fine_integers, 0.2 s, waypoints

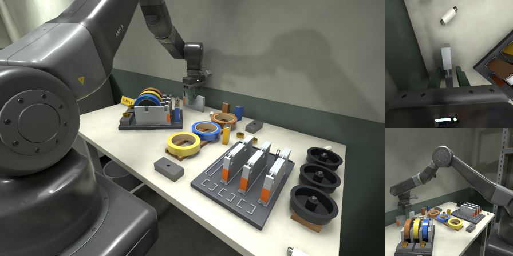R 730 152 41, 0 0 -100, -99 17 0, 36. Base. Camera 21 -290 331, 75 47 -46, 54 -84 1
73037,15221,4109,-20192,24006,11,3558,0,0,0

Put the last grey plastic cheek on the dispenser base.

73022,15265,4128,-20192,24002,8,0,1,-3,0
